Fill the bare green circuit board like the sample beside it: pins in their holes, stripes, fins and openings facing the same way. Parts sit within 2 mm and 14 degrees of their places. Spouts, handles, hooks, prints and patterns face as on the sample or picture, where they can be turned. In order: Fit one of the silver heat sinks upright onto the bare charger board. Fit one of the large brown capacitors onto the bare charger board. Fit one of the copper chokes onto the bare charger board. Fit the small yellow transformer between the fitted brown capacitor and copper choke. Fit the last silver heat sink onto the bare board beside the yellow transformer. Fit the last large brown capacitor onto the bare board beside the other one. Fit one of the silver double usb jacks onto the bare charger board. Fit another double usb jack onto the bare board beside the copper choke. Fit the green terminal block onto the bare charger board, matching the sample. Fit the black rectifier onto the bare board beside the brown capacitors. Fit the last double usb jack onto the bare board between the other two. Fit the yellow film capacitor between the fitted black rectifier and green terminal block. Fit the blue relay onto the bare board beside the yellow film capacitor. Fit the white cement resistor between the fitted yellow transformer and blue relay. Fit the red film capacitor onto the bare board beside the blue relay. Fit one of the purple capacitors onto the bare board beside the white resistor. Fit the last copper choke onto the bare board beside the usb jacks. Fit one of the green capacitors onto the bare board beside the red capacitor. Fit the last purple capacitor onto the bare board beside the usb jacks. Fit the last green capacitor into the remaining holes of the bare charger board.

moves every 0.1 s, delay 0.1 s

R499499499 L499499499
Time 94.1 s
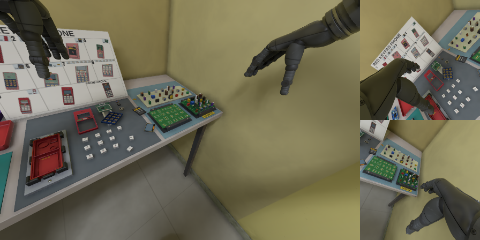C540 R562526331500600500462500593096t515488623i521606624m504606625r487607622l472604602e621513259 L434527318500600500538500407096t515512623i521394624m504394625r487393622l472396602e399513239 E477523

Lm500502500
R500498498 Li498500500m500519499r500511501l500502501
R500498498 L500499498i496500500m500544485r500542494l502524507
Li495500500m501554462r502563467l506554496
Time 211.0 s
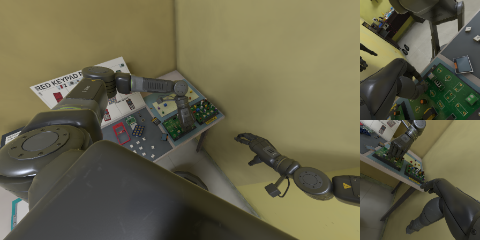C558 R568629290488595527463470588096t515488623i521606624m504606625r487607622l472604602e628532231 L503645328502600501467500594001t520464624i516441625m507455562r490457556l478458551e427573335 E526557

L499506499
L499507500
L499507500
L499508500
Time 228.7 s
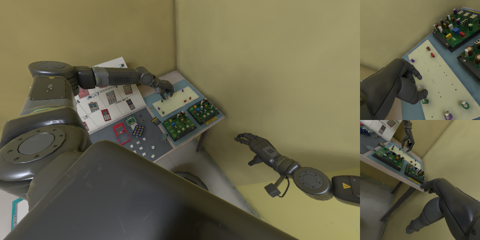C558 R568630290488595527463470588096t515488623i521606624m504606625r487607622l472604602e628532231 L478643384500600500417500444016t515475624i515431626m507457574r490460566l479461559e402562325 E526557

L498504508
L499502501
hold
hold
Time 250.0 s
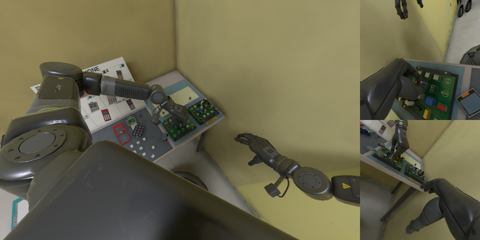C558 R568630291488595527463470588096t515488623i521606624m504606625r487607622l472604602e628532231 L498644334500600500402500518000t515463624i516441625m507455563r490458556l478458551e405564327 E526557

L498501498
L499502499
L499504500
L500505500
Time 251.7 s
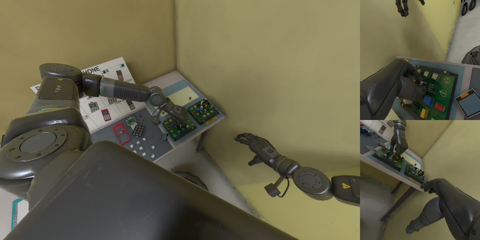C558 R568630291488595527463470588096t515488623i521606624m504606625r487607622l472604602e628532231 L498645333501600501401501516007t515468625i516437626m507455563r490459556l478458551e405565326 E526557

L501487504500499500500m500501504l501501504
L503484511500497500500m500502505r500500503
L508489526500493500500m499501505r500500502l501501503e509494507
L514495542500489501500r500500502
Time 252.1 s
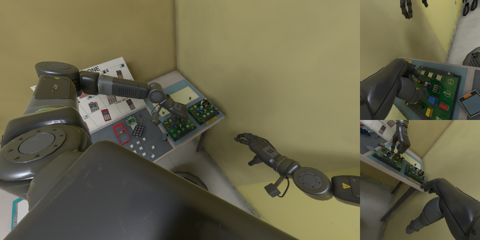C558 R568630291488595527463470588096t515488623i521606624m504606625r487607622l472604602e628532231 L498640336501600501401501514012t515472624i515434626m507456570r490460562l479460555e404563327 E526557

L519498556500486501500r500500502l500501502
L521500563500484500500m500499501r500500502l500500502
L521502566500483500500r500500502e535505516
L521505565500482500500r500500502e539506515
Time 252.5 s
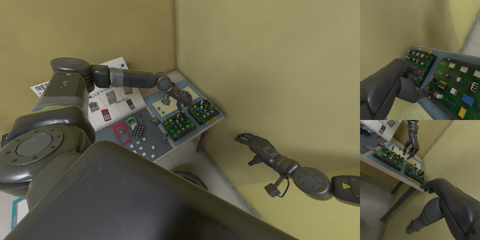C558 R568630291488595527463470588096t515488623i521606624m504606625r487607622l472604602e628532231 L506640358500600500400500494012t515472624i515434626m506457573r490460564l479461558e414564332 E526557

L519509557501485500500m500500501e539509512
L514514546501488500500
L509511530501492500500
L504507514501496500500
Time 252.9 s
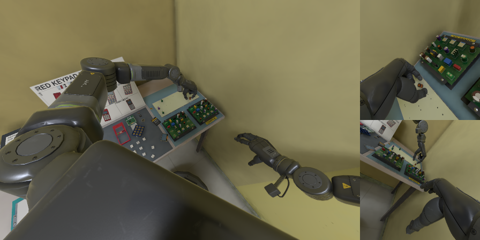C558 R568630290488595527463470588096t515488623i521606624m504606625r487607622l472604602e628532231 L514644383500600499404500471012t515472624i515434626m506456574r490460566l479461559e431568337 E526557

hold
L499500500501499500500
hold
hold
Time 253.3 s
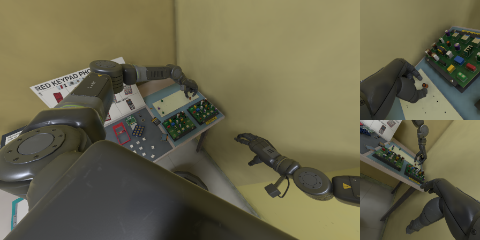C558 R568630290488595527463470588096t515488623i521606624m504606625r487607622l472604602e628532231 L515646387500600500406500467012t515472624i515434626m506457574r490460566l479461559e434569338 E526557

L500504499t500497500i500504500
L500509499t500495500i501506500
L500508499t500495500i501506500
L500504499t500495500i501506500
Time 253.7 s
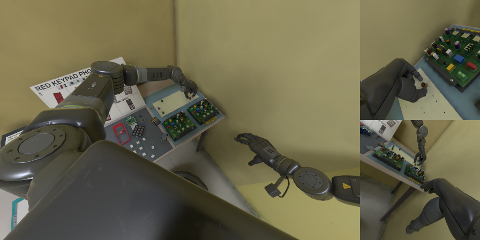C558 R568630290488595527463470588096t515488623i521606624m504606625r487607622l472604602e628532231 L515648387500600500406500467008t515470625i515437626m506456574r490460566l479461559e435571337 E526557

L500501499t500495500i500506500
Lt500500499i500506500
Lt500497499i500503499
Lt500492498i501507497m500500498r500500499l500500499
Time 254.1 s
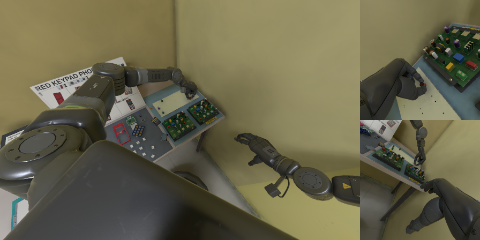C558 R568630290488595527463470588096t515488623i521606624m504606625r487607622l472604602e628532231 L515649387500600500406500467002t515467625i516443627m506456574r490460566l479461559e435571337 E526557

Lt501487497i502510496m500500497r500500497l501500497
L499498499t501487496i502511496m500500497
L499493499i502511496m500500497r500500497l501499497
L499488499500501500500t501489496m500500497r500500497l501500497
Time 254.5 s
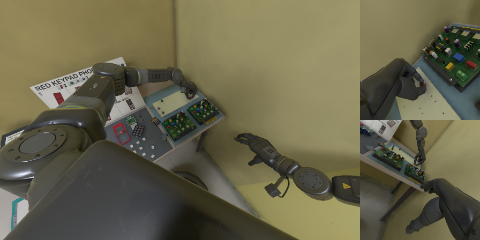C558 R568630290488595527463470588096t515488623i521606624m504606625r487607622l472604602e628532231 L515649387500600500406500467000t515465624i516443626m506456571r490460563l479461557e435571337 E526557

L499476497500503500500i502513495m500500497r500500497l500500498
L497467491501506499500m500500497r500500497l500500498
L491475476500514500500i501506498m500500497r500499497l500499498e480488498
L486487463500523500500t501494498i501506498m500500497l500499498e477494495
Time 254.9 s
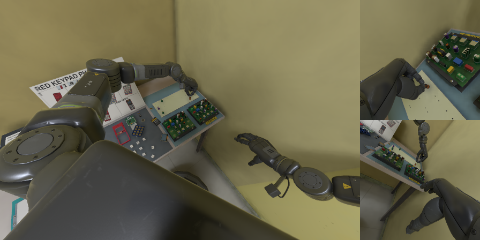C558 R568630290488595527463470588096t515488623i521606624m504606625r487607622l472604602e628532231 L514641386500600500404500472000t515460622i517449624m506456568r490460560l479461554e431567337 E526557

L483494453500530500500t500501502i500499502m500500507r500500507l500501506
L481498446499535500500i500500502l500501507
L480500443499538500500t500499501i500501500
L480500443499538500500t500496500m500500502e486501494
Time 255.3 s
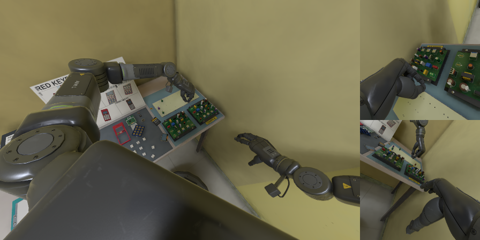C558 R568630290488595527463470588096t515488623i521606624m504606625r487607622l472604602e628532231 L508637367500600501401500514000t515461624i517447626m506457572r490460564l479461558e421566334 E526557

L482500449499533501500t501495498i501505498
L490500471499518501500t501495499i500501500m500500499r500500499l500500499
Lm500500499
hold
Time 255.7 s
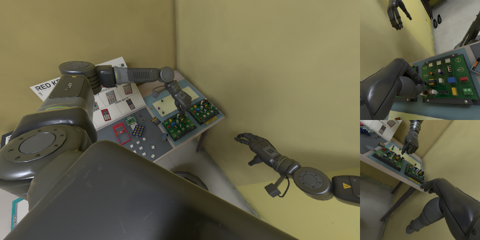C558 R568630291488595527463470588096t515488623i521606624m504606625r487607622l472604602e628532231 L501637348500600501416500555000t515462625i517451625m506456574r490460566l479461559e416567332 E526557

Lt501492498i501505498m500500498r500500499l500500499
L500499500500499500500t500495499i500503499m500500499
L501499502501498500500t500502499i499496500l501500500
L504499511500493500500t500510499i498486501m500500502r500500501l500500501
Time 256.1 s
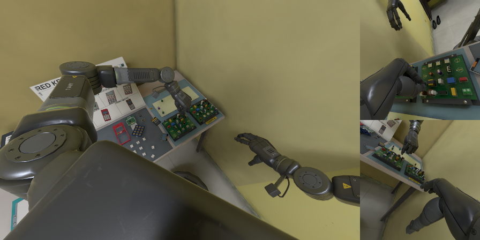C558 R568630290488595527463470588096t515488623i521606624m504606625r487607622l472604602e628532231 L501637347500600500416500555000t515461625i517450625m506456572r490460564l478461558e416567332 E526557

L508499524500484500500t500512499i498483500r500500502l500500502
L513499538500475500500i499488499
L518499549500467500500t500504500
L520501555500464500500e520497508
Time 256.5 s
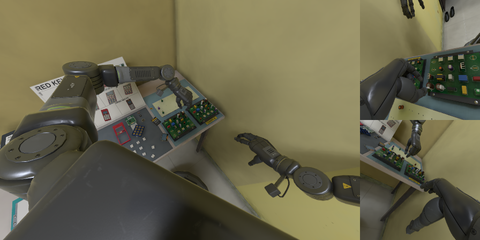C558 R568630291488595527463470588096t515488623i521606624m504606625r487607622l472604602e628532231 L505637361499600500404499528012t514472624i515435625m506456574r490460566l479461560e420567334 E526557

L520505556501463500500e526497510
L517511549501467500500e526500508
L513517536501475499500e523504505
L508517523502484499500e518506503
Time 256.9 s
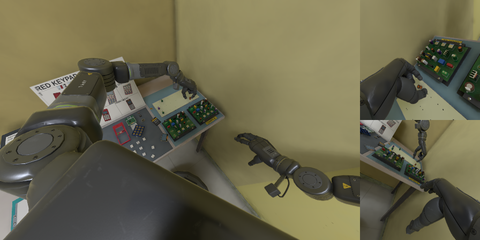C558 R568630290488595527463470588096t515488623i521606624m504606625r487607622l472604602e628532231 L513640381499600499402499482013t515473624i515434625m506456574r490460566l479461560e429567337 E526557

L503511510502493500500e510506501
L500505502501497500500
hold
L499500499
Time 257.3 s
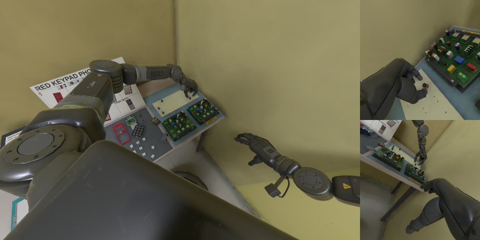C558 R568630290488595527463470588096t515488623i521606624m504606625r487607622l472604602e628532231 L515645387500600500405500467013t515473624i515434625m506456574r490460566l479461560e434569337 E526557

hold
hold
L500504500t500495500i500504500
L500508499
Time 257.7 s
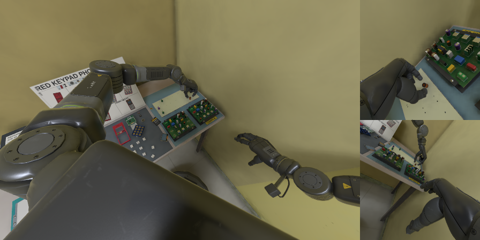C558 R568630290488595527463470588096t515488623i521606624m504606625r487607622l472604602e628532231 L515646387500600500406500467012t515472624i515434625m506456574r490460566l479461560e434570337 E526557

L499508499i500504500
L499504499t500496500i500504500
L500501499i500504500
Lt500496500i500504500
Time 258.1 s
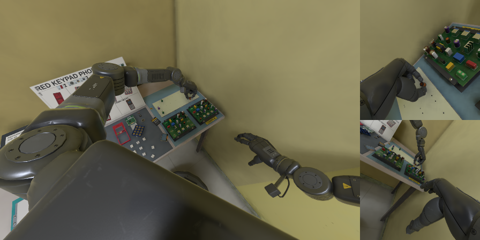C558 R568630290488595527463470588096t515488623i521606624m504606625r487607622l472604602e628532231 L515649387500600500406500467005t515467624i515439625m506456574r490460566l479461560e435571337 E526557

Lt500501500i500505500
hold
Lt501491497i501508497m500500499r500500499l500500499
Lt502480494i503516493m500500497r500500497l501500497
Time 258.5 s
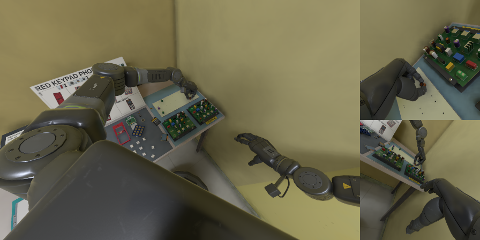C558 R568630290488595527463470588096t515488623i521606624m504606625r487607622l472604602e628532231 L515649387500600500406500467003t515467624i516443626m506456574r490460566l479461560e435571337 E526557

Lt503478492i504518491
L499499499500499500500i503518492m500500497r500500497l501499497
L499498499500495500500t502480492i501519491m500500497r500500497l501500497
L500497499500490500500t502478491i502522490m500500497r500500497l500500498
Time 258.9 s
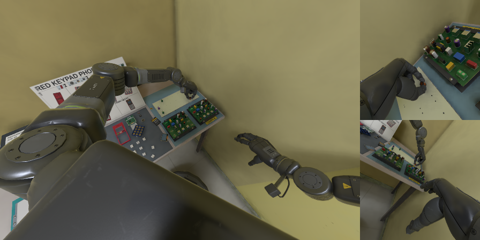C558 R568630290488595527463470588096t515488623i521606624m504606625r487607622l472604602e628532231 L515649388500600500406500467000t515464624i518443625m506456571r490460563l479461557e435571337 E526557

L500496500500486500500m500500497r500500497l500500498
L500496499500486500500t504477491m500500497r500500497l500500498
L500496500500486500500m500500497l500499498
L499498499500487500500t504484495i503516494m500500497r499499498l500499498e502490503
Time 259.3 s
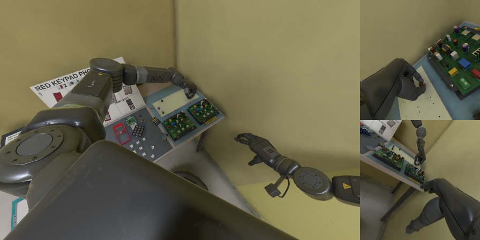C558 R568630290488595527463470588096t515488623i521606624m504606625r487607622l472604602e628532231 L515648387500600500413500450000t514464624i516444625m506456567r491460559l479461554e434567338 E526557

L500499499500492500500t503490497i502510497m500500497
L500499499500499500500m500499498r500499498l500499499
L500498499500508500500t502490497m500499498r500499499l500499499
L499498499500516500500i501511496
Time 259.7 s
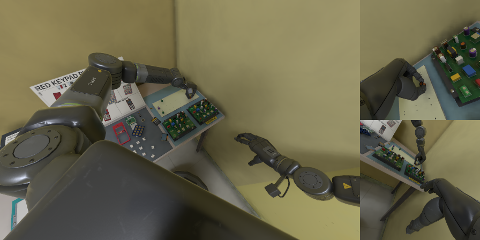C558 R568629290488595527463470588096t515488623i521606624m504606625r487607622l472604602e628532231 L515648387500600500419500441000t515464624i517443626m507455563r490459557l479459552e435565339 E526557

L499498499500520500500
L499499499500520500500r500498499
L500499499500512499500
hold
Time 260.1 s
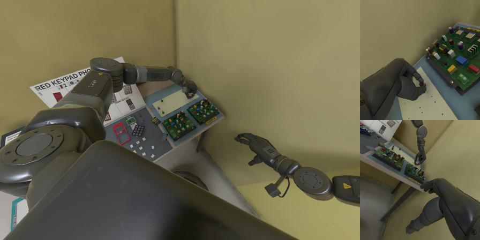C558 R568629290488595527463470588096t515488623i521606624m504606625r487607622l472604602e628532231 L515648387500600500406500466001t515464624i516443625m507455562r490458556l478459551e435570338 E526557

L500498500500501500500t502489497i502512496
Lt501488496
Li502513495
L499499499i502512495
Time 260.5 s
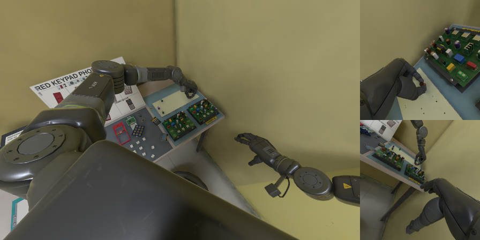C558 R568629290488595527463470588096t515488623i521606624m504606625r487607622l472604602e628532231 L515648387500600500405500468000t516464624i516443626m507455562r490457556l478459551e435570338 E526557

L499495497501501500500t501490497i502511496
L497489494501503500500i502510497
L493479484500510500500t501491497i502509497
L490473471500519500500i501509497
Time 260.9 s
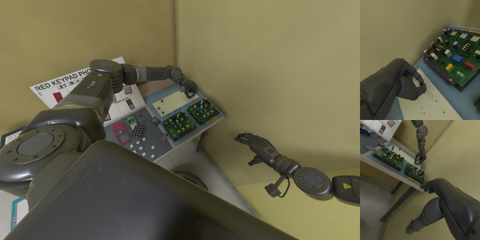C558 R568629290488595527463470588096t515488623i521606624m504606625r487607622l472604602e628532231 L515646386500600501405500470001t515464624i516443625m507455562r490457556l478459551e433569338 E526557

L485478457500527500500e473492494
L481486448499533500500t501490497i501510496e475495493
L480493444499537500500i502511496e478499492
L480498443499538500500t501489497i502512496e483502493
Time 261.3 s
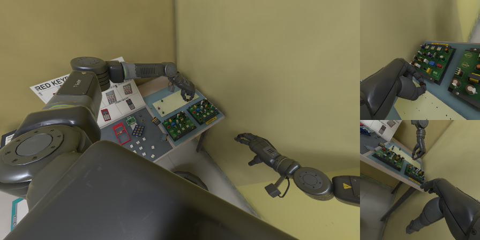C558 R568629290488595527463470588096t515488623i521606624m504606625r487607622l472604602e628532231 L509637370500600501400500507001t515465624i516443625m507455562r490457556l478459551e422565335 E526557

L480500443499537501500e487502494
L480499442499538501500e490501495
L480499443499537500500e492500496
L480500443499537500500e494501497
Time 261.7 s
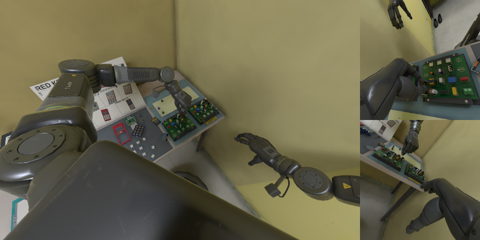C558 R568630290488595527463470588096t515488623i521606624m504606625r487607622l472604602e628532231 L500637345500600501420499559001t515465624i516443625m507455562r490457556l478459551e416565332 E526557

L482504448499534500500e499503499
L484508455499530501500e502504500
L489513469499520501500
L495516483499510500500
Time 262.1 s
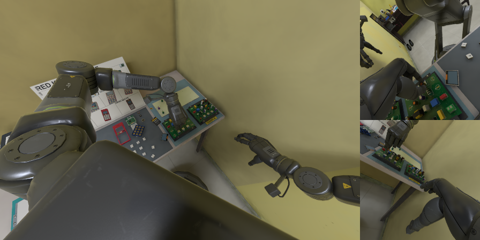C558 R568630291488595527463470588096t515488623i521606624m504606625r487607622l472604602e628532231 L491639322500600500462500592001t515465624i516443626m507455562r490457556l478459551e415567332 E526557

L498513493500504500500
L499507498
L500503500
hold
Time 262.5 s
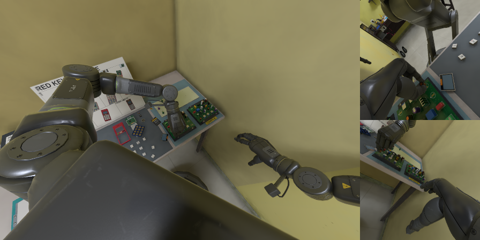C558 R568630291488595527463470588096t515488623i521606624m504606625r487607622l472604602e628532231 L491644319500600500467500594001t515465624i516443626m507455562r490457556l478459551e416569332 E526557

hold
hold
L499500500498500500500
L499501500497501500500
L499502499
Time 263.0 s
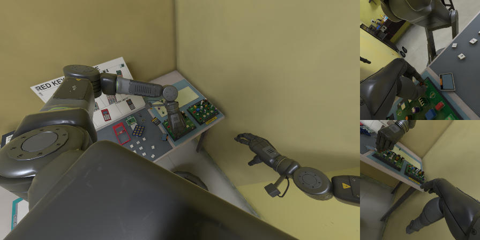C558 R568630291488595527463470588096t515488623i521606624m504606625r487607622l472604602e628532231 L490645319500600499467501594001t515465624i516443626m507455562r490457556l478459551e416570332 E526557

L500503499
L500505500
L500505500
hold
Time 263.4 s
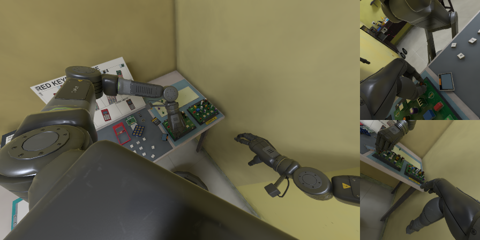C558 R568630291488595527463470588096t515488623i521606624m504606625r487607622l472604602e628532231 L490647319500600498468502595001t515465624i516443626m507455562r490457556l478459551e417571332 E526557

L499500499
hold
hold
Lt500495498i501506498
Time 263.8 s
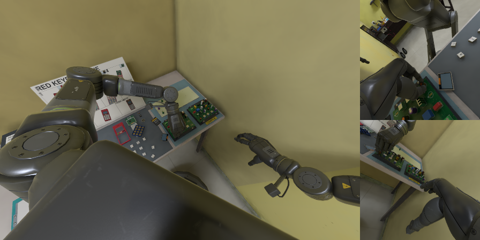C558 R568630291488595527463470588096t515488623i521606624m504606625r487607622l472604602e628532231 L490647319500600498468502595001t515465624i516443625m507455562r490457556l478459551e417571332 E526557

L499498500t501500500i500501500
Lt500501500i500499500
Lt500501500i500498500
L500498499t500502500i500498500
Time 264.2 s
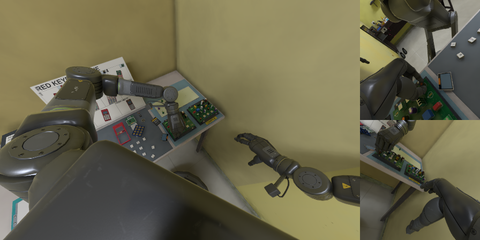C558 R568630291488595527463470588096t515488623i521606624m504606625r487607622l472604602e628532231 L490647319500600498468502595003t516466625i516442626m507455562r490457556l478459551e416571332 E526557

L500497499t500503500i500497500
L500494500t500506500i499493500m500501504r500501504l500500502
L500492500l500501503
L500490501500499500500t500503500m500501508r500503504l501502506
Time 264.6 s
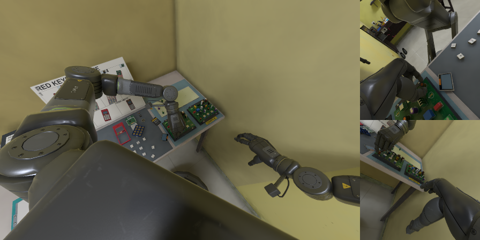C558 R568630291488595527463470588096t515488623i521606624m504606625r487607622l472604602e628532231 L490645319500600498468502595012t515472624i515435626m507456565r490458559l478459553e416570332 E526557

L498488505500497500500m500500505r500501505
L491492517500490500500m500500503r500501505l500500503
L484497530501482500500m500500502r500500504l500500502
L477499545501473500500l500500502e476490489
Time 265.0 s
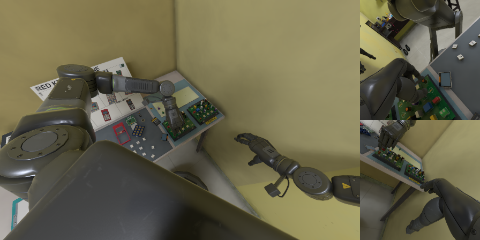C558 R568630291488595527463470588096t515488623i521606624m504606625r487607622l472604602e628532231 L488642324500600498458502591013t515473624i515433626m507456570r490460564l479460558e413568331 E526557

L472499557501467500500m500500502e475490487
L471500560501466500500m499500502e480494488
L474501554501468500500m499500502e486495491
L480503540501476501500m500500502r500500501
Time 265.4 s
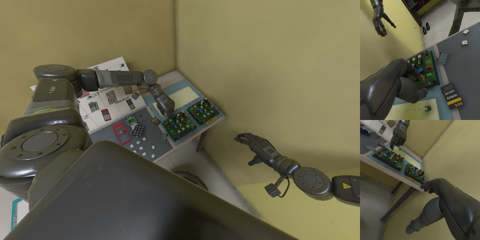C558 R568630290488595527463470588096t515488623i521606624m504606625r487607622l472604602e628532231 L476642349500600499420501561013t515473624i515433626m506457573r490460565l479460559e403565325 E526557

L488506525501485501500
L496506511
L500503502501499500500
L500501499
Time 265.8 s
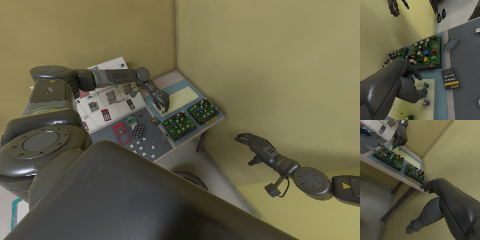C558 R568630291488595527463470588096t515488623i521606624m504606625r487607622l472604602e628532231 L472644358500600500410500544013t515473624i515433626m507457574r490460566l479460559e401565324 E526557

hold
hold
hold
L501504499t500495500i501507500
L501509499
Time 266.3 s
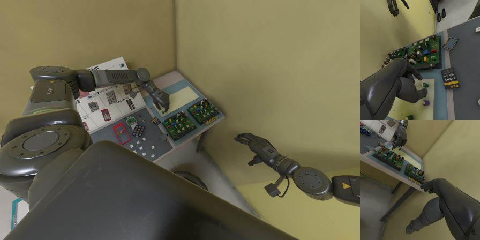C558 R568630291488595527463470588096t515488623i521606624m504606625r487607622l472604602e628532231 L472645358500600500410500544013t515473624i515434626m507457574r490460566l479460559e402565324 E526557

L501509499t500495500i501507500
L501504499t500495500i501507500
L501501499t499495500i500507500
L500500499t500499500i500503499
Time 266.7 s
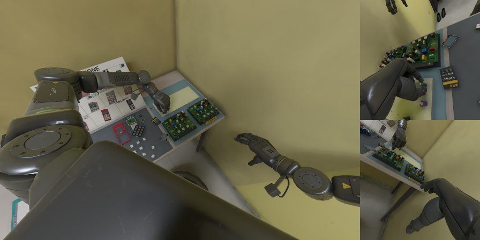C558 R568630291488595527463470588096t515488623i521606624m504606625r487607622l472604602e628532231 L472648358500600500410500544003t515467625i516442627m507457574r490460566l479460559e402566324 E526557

Lt500495498i501506497m500500499r500500499
Lt501490497i502510496m500500497r500500497l500500498
Lt501488496i502513495
L500498500m500500497r500500497l501500497
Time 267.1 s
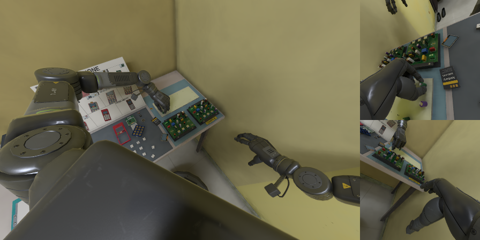C558 R568630291488595527463470588096t515488623i521606624m504606625r487607622l472604602e628532231 L472648358500600500410500544001t515466624i516443626m507456573r490460565l479460559e402567324 E526557

L500494500m500500497r500500497
L500488499m500500497l501499498
L502476495m500500497r499500497l500500498
L505467488
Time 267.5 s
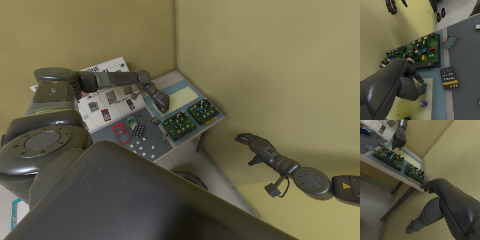C558 R568630290488595527463470588096t515488623i521606624m504606625r487607622l472604602e628532231 L472647358500600500410500544001t515466624i516443626m507456569r491460561l479460556e402566324 E526557

L512476472m500500497r500500497l500500498
L519486457
L524497446i502511496m500500497r500499498l500499498e493495495
L525505443
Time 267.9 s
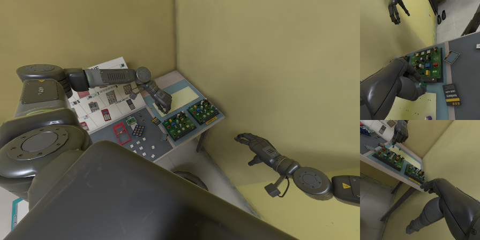C558 R568630291488595527463470588096t515488623i521606624m504606625r487607622l472604602e628532231 L478637344500600501410499544001t515466624i516444625m507456565r490460558l479460553e396561321 E526557

L521512453
L514516468t502488496m500499498r500499499l500499499
L507513483
L502508494
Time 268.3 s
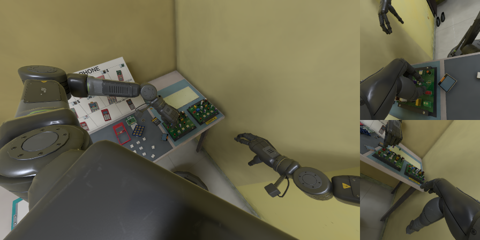C558 R568630291488595527463470588096t515488623i521606624m504606625r487607622l472604602e628532231 L486642327500600500410499544001t515466624i516444625m507456564r490459557l478459552e397563321 E526557

L500504499r499499499
hold
hold
hold
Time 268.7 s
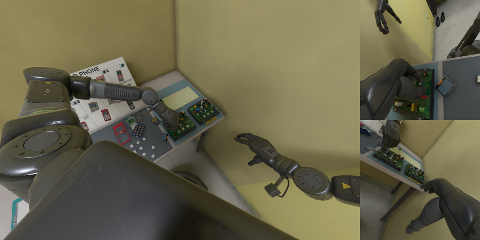C558 R568630291488595527463470588096t515488623i521606624m504606625r487607622l472604602e628532231 L486644325500600500410500544002t515466624i516444625m507455562r490458556l478458551e398564321 E526557

hold
hold
L500499501500499500500
hold
